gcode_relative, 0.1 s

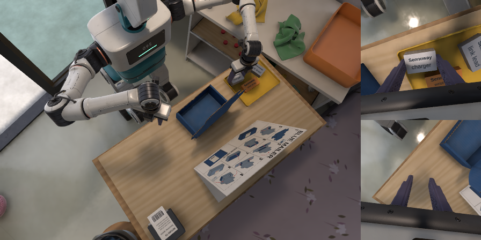R 424 -175 222, 0 0 -100, 84 54 0, 40. L 456 339 44, 0 0 -100, 22 98 0, 73. Base. Camera 682 -303 1113, -20 23 -95, 64 77 5

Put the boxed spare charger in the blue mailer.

T2 G91 G1 X0.3 Y-1.1 Z17.9 A0.0 B0.0 C0.0 S66.3
